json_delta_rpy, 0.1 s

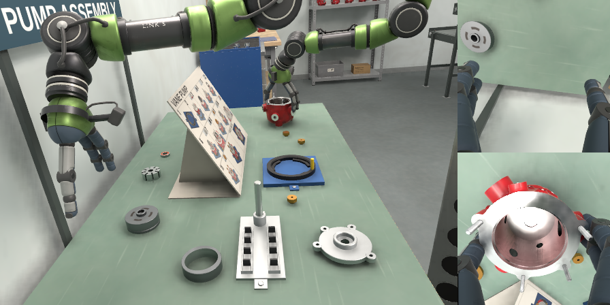R 534 -105 925, 0 0 -100, -100 3 0, 112, tips 0 -65 147, 12 64 147, -12 64 147. L 403 762 1050, 0 0 -100, -60 80 0, 126, tips 0 75 145, 12 -74 147, -12 -74 147. Base. Camera -120 1002 1319, 59 -69 -41, -79 -61 -9

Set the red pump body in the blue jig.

{"right": {"position": {"x": -0.2, "y": 0.0, "z": 0.5}, "grip": 0.77}}
